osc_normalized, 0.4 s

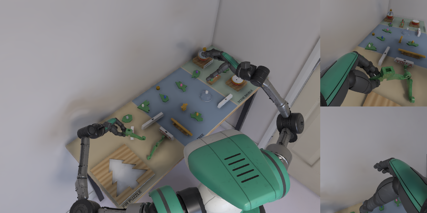R 521 -159 481, 41 75 -51, 90 -25 36, 96, tips 15 -12 123, 21 106 124, 4 106 125, -13 107 122, -28 104 102. L 556 233 140, -27 -55 -80, -90 44 0, 4, tips 14 -34 125, 25 -52 126, 6 -55 125, -10 -42 57, -22 -42 51. Base. Camera -176 332 1235, 58 -23 -78, -37 -93 0

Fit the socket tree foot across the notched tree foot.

[0.000, 0.000, 0.000, 0.000, 0.000, 0.000, -1.00, 0.000, 0.000, 0.000, 0.000, 0.000, 0.000, 0.000, 0.000, 0.000, 0.000, 0.000, 0.000, 0.000, 0.000, 0.000, -0.190, -0.520, -0.101, -0.002, 0.001, -0.411, 1.00, 0.000, 0.000, 0.000, 0.000, 0.000, 0.000, 0.000, 0.000, 0.000, 0.000, 0.000, 0.000, 0.000, 0.000, 0.000, 0.000, 0.000, 0.000]
